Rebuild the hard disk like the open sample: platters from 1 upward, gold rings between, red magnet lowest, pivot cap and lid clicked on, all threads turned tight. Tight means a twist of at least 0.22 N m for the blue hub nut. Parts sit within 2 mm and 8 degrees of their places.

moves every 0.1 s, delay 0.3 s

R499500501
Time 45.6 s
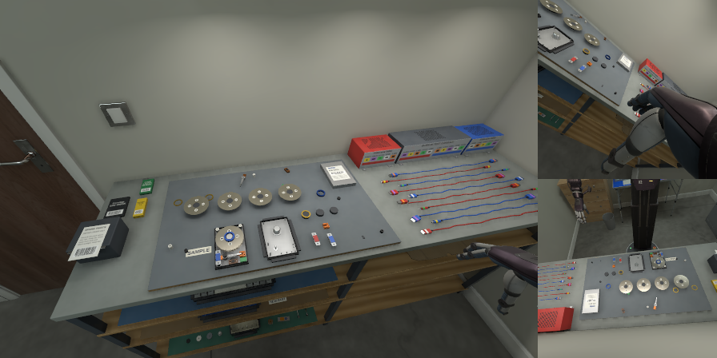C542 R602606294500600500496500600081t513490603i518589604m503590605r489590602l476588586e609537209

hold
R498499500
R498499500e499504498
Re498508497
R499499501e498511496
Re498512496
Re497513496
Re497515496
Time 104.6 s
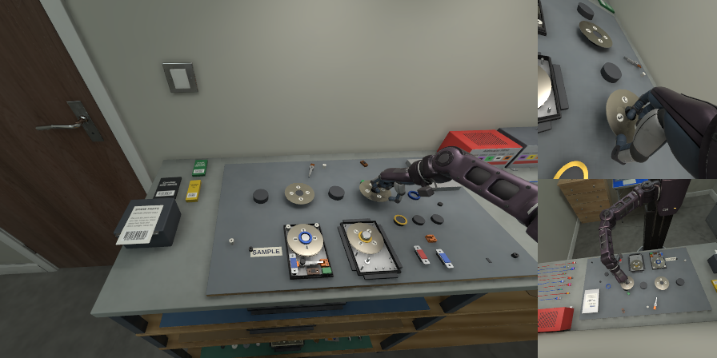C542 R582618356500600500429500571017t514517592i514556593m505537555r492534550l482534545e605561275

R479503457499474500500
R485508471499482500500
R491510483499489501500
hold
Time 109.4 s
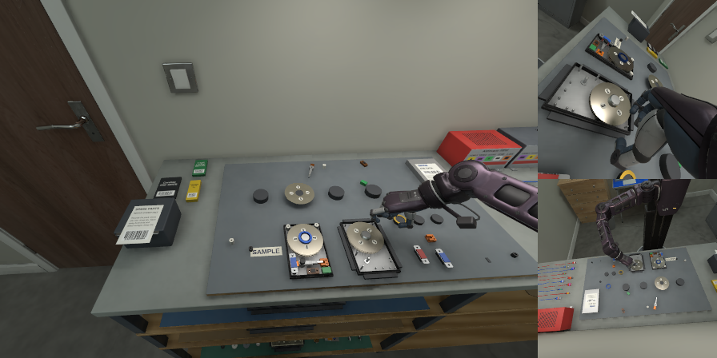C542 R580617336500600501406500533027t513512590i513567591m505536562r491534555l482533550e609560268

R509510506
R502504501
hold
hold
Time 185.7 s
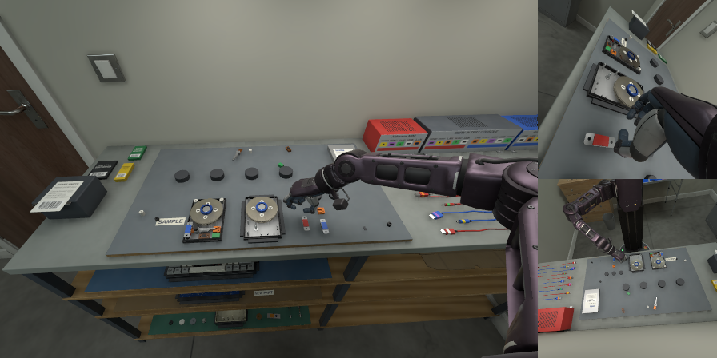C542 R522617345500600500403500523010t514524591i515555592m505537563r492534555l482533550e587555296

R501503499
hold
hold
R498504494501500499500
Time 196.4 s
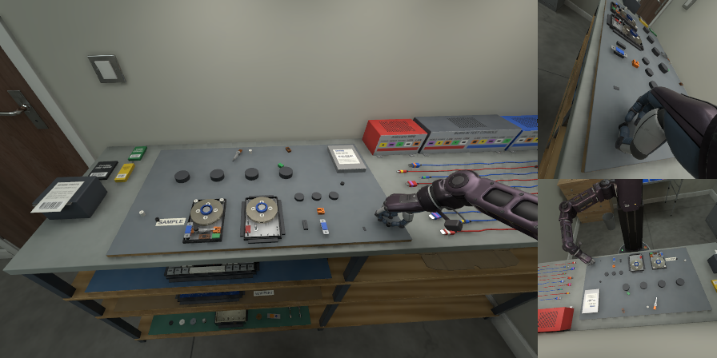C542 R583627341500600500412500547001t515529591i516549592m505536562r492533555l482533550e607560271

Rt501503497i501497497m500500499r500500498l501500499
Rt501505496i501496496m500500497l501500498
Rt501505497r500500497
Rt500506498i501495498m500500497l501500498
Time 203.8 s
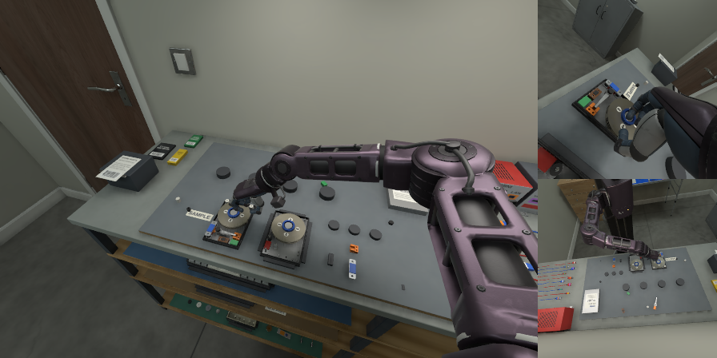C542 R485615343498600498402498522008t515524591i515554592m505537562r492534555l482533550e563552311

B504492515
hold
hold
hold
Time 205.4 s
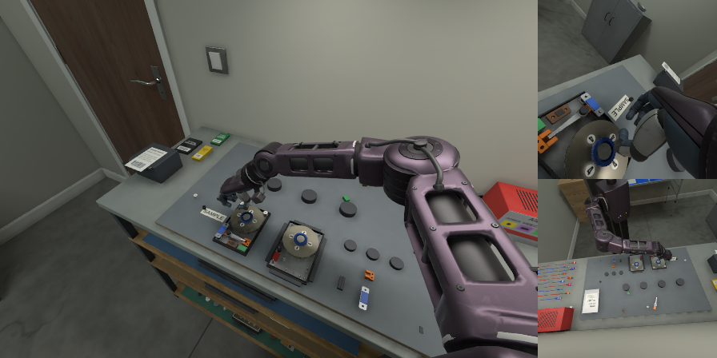C542 R473615349498600498405499531008t515524591i515554592m505537562r492534555l482533550e548553312

R470511514502507499500
R482516508501504500500e475522495
R492512503501502500500e488517497
hold
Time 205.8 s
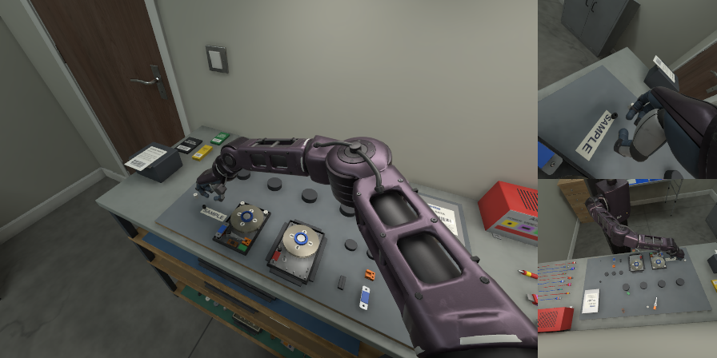C542 R456617358500600499410500543008t515524591i515554592m505537562r492534555l482533550e528556312

hold
hold
R497504496
R495508493e499508499
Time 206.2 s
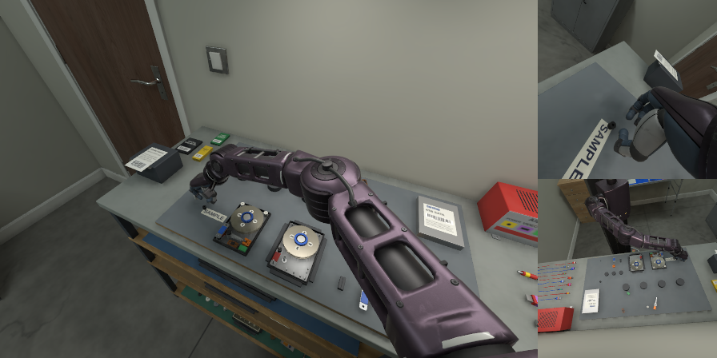C542 R453622360500600500411500545008t515524591i515554592m505537562r492534555l482533550e524561311

R496509493e500512499
R498509496e501511498
R499507498e500509498
R499504499e500507498
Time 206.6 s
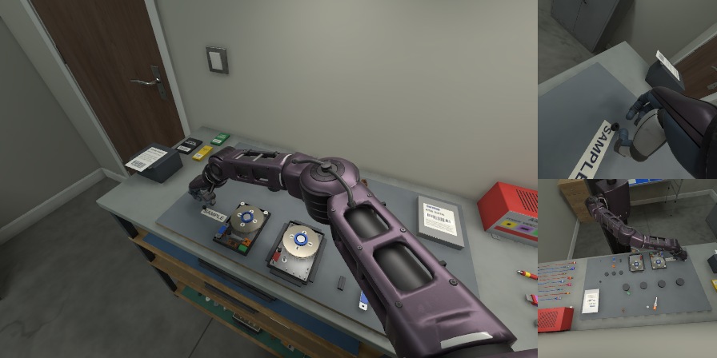C542 R451624358500600500411500545008t515524591i515554592m505537562r492534555l482533550e524564311

hold
hold
hold
Rt500505500i500495500
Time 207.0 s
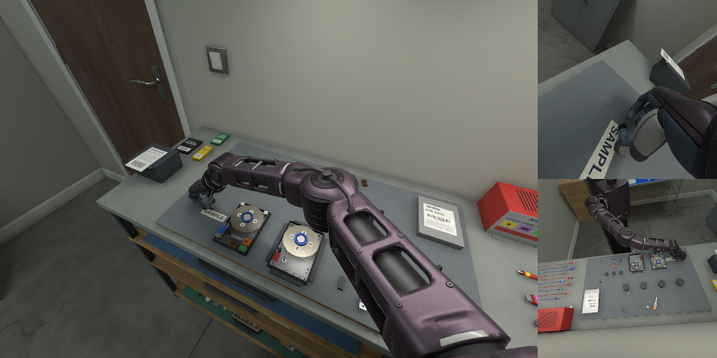C542 R451627358500600500411500545008t515524591i515554592m505537562r492534555l482533550e524567310

hold
Ri500494500
Ri501494500
Ri501494500
Rt500498499i500499499
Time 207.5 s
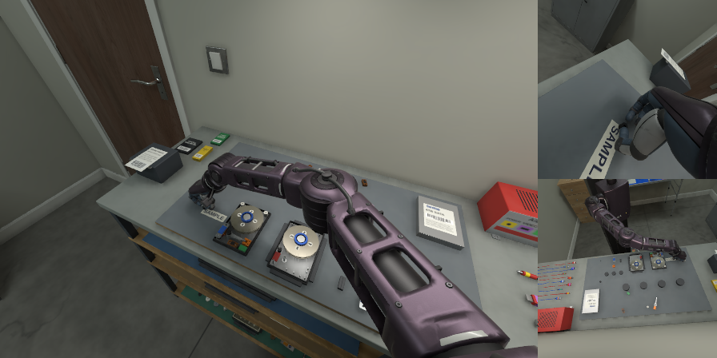C542 R451627358500600500411500545004t515528591i515551592m505537562r492534555l482533550e524567310

Rt500501498i500498498l500500499
Rt501505497i501496497m500500497r500500497l500500498
Rt500506497i501494497e501504499
Rt500506498l501500498
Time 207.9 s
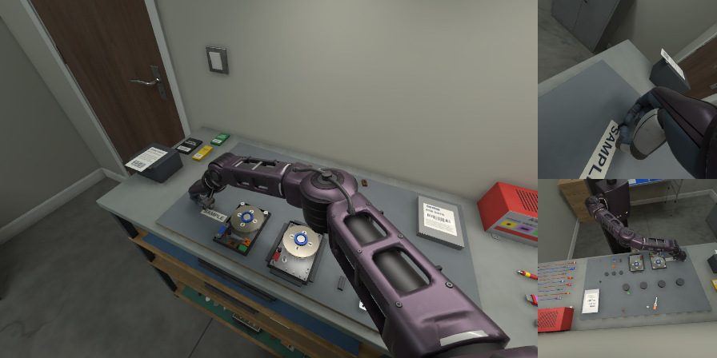C542 R451627358500600500411500545001t515528591i516546592m505537562r492534555l482533550e524567310

R500494498m500500497r500500498l501500498e504503500
R501485497t500505498r500500498e507499502
R508480492500499500500t501503499i501496499m500500497r500500498l500500498e519494504
R519479484500497500500i501497499e534490506
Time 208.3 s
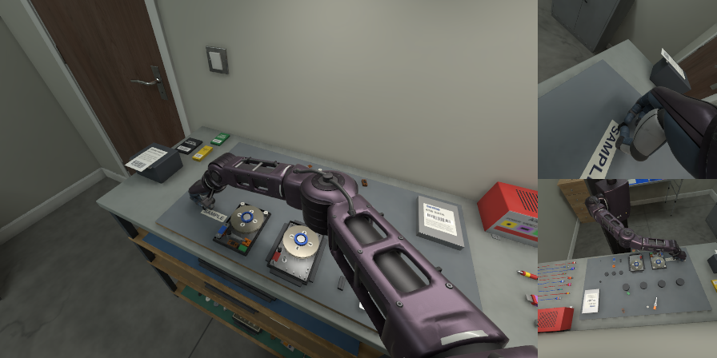C542 R451627358500600500411500545001t515528590i516546592m505537559r492534553l482533548e524568310

R529483475500496500500r499501499l500501499e546489505
R536492469500495500500t500504498i500497498e552492501
R540498465500494500500t500505498i500496498e554493497
R540500464499494500500i501495497r500501499l500501499e552495493
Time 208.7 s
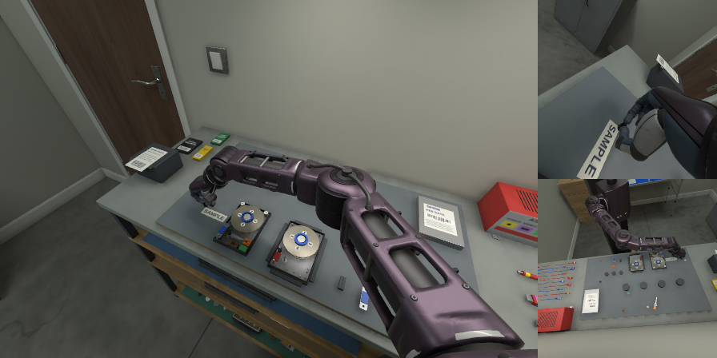C542 R457618353500600501410500543001t515528591i516546592m505537556r492534550l483533546e538564312

R539501465499494500500t500506497m500500499e548496490
R540501465499494500500m500501498r500501498l500500498e546498487
R540500464499494500500l500500498
R539500464499494499500i500494496m500501498r500501498
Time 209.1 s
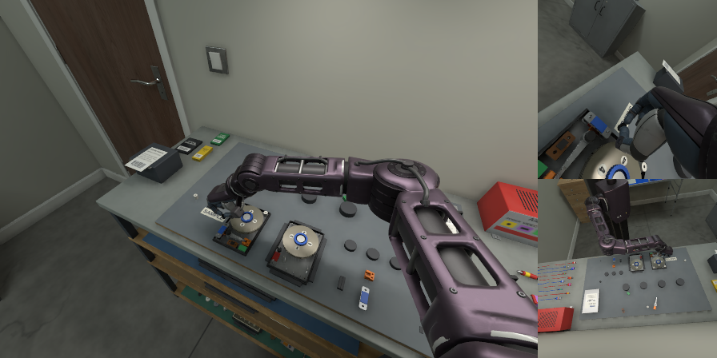C542 R471617341500600501407499536001t515528591i516546592m505537556r491535550l482534546e555562311

R537500466499494499500t501506497l500501499
R536501468499494499500
R529504474499495500500
R520508481499496500500
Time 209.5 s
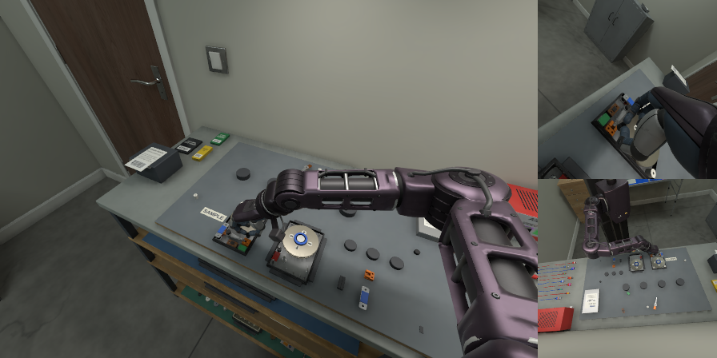C542 R490617324500600501404499527001t514528591i516546592m505538554r492536548l482534543e579561301

R511508489t501505498i501495497
R504505495t501504498i501497498m500500501r500499501l500500501
Rm500499502r500499502
Rm500499503l501499502
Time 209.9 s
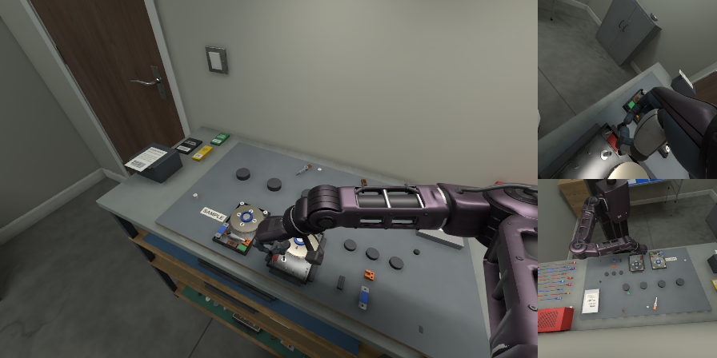C542 R501619315499600501402499521001t514528591i516546592m505538553r492536547l482535543e587562295

Rr500499502l501499502
R498500500
R497500501499500498500
R497500501
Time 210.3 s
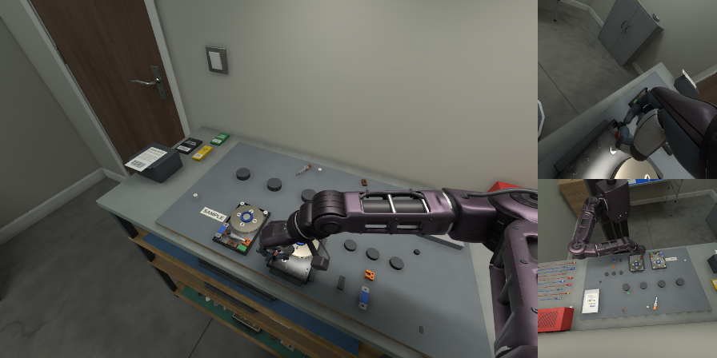C542 R502620314500600500402499521001t515528591i516546592m505537555r492535549l482534544e588562294

R498501500499499499500
hold
R499501499500500500500
R499502499
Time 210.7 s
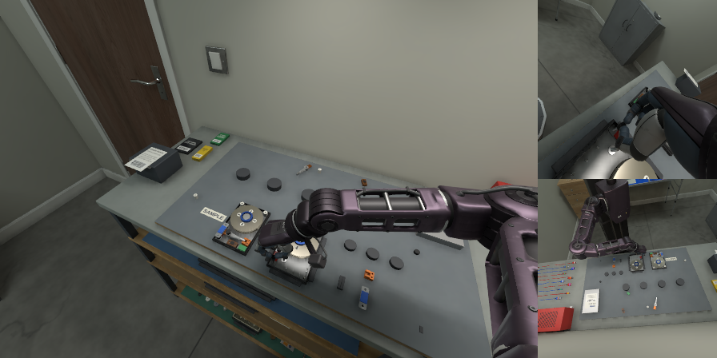C542 R502620314501600499402501521001t515528591i516546592m505537556r492535550l482534545e587562295

hold
R499501500
R499501500
R499502499
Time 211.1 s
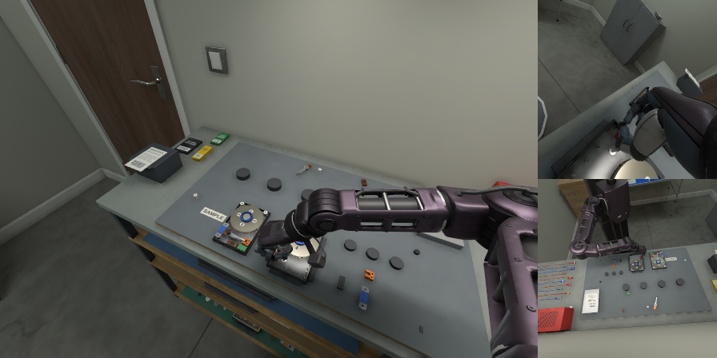C542 R502621314501600499402501520001t515528591i516546592m505537556r492535550l482534545e587563296

R499504499
R499505499
R499505499
R499505499
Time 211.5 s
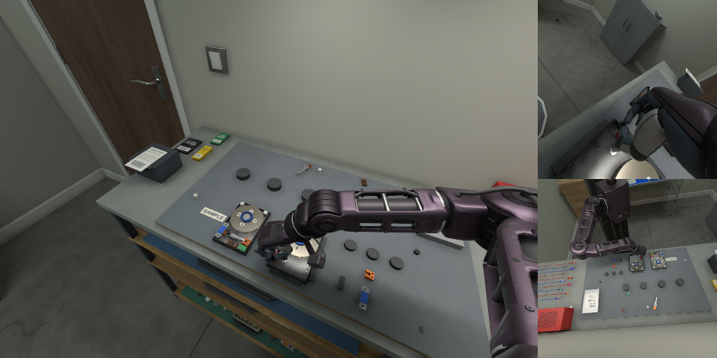C542 R502622314501600499402501520001t515528591i516546592m505537556r492535550l482534545e587563296

R499505499
R499503499
R499501499
hold
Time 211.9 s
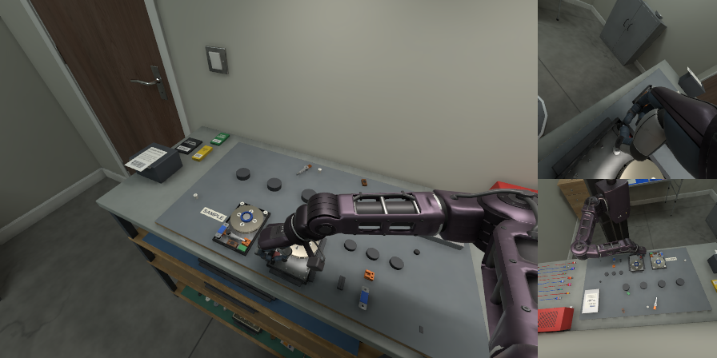C542 R502624314501600499402502520001t515528591i516546592m505537556r492535550l482534545e586565295

hold
Rt500502499i500498499
R499499499t501500500i500499500
R499498499t500498500i500502500
Rt500495501i500505500
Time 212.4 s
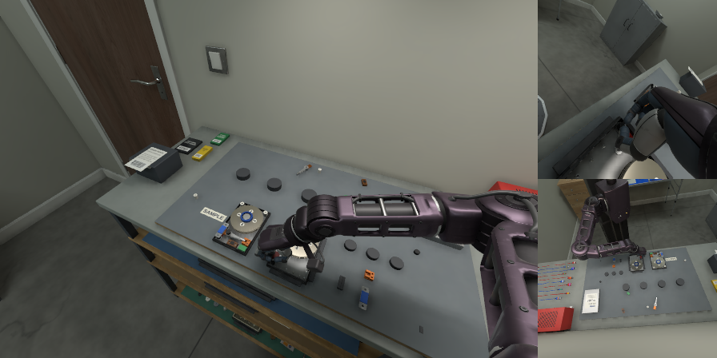C542 R502625314501600499402502520001t515528591i516546592m505537556r492535550l482534545e586565295

R499497500t500496500i500506500
R499495500t500499500i499506500m500500503r500500502l500500501
R499493499m500500504r500499504l500500502
R499492499m500500505l500500503
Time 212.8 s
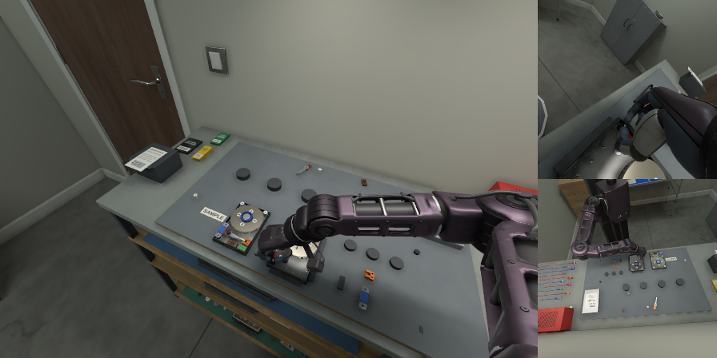C542 R501624314501600499402501520006t515524591i516550592m505537556r492535550l482534545e586564296

Rt500501500e502494500
R500498499m500500502r500500502
Rl500500501
Rm500500501
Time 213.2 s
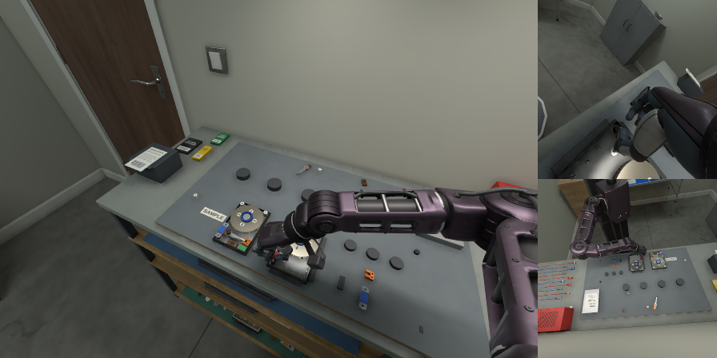C542 R501621314501600499402501520007t515525591i515553592m505537561r492534554l482534548e587563296

R500499500
R504492504500503500500l500499501
R510485510500506500500
R522488519500512500500
R533495529501518500500
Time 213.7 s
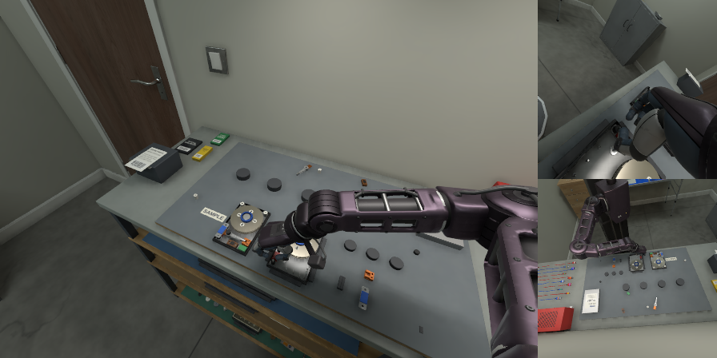C542 R502621314501600499402502521007t515526591i515553592m505537562r492534555l482534549e588561295

R540499534501521500500
R542500537500523500500
R543500538500524500500
R543499537501523499500e510494489
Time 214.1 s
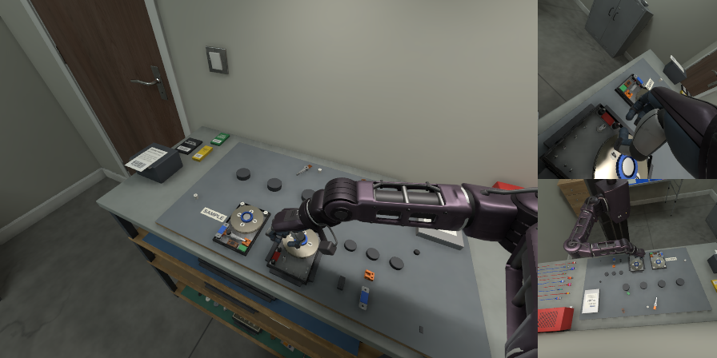C542 R511617322501600499407501537007t515526591i515553592m505537562r492534555l482533550e593560291

R543499537501523499500
R543499538501523499500
R542500537501523500500
R543500537501524500500
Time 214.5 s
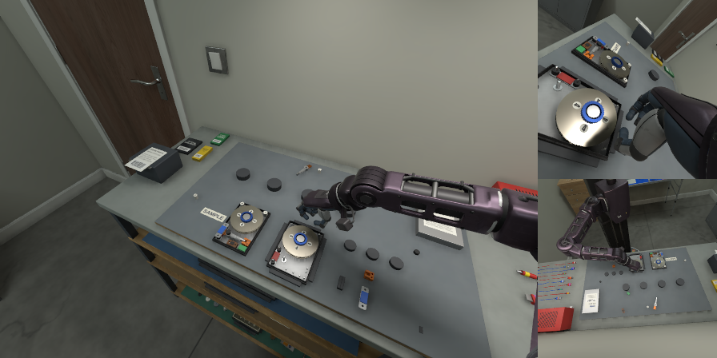C542 R532617341500600499428501570007t515526591i515553592m505537562r492534555l482533550e599558283

R542500537500523499500
R543499538500523499500
R542500537501523499500
R542500537501523499500e487500515
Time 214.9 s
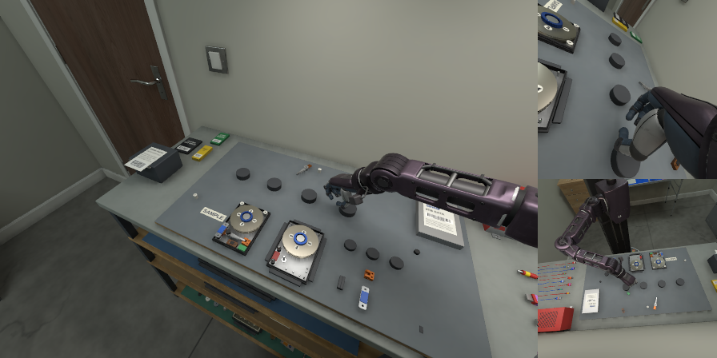C542 R552617357500600499457501590007t515526591i515553592m505537562r492534555l482533550e599558283

R541499537501523499500e483500518
R538500535501521499500e480502518
R529509526501517499500
R518515517501511499500
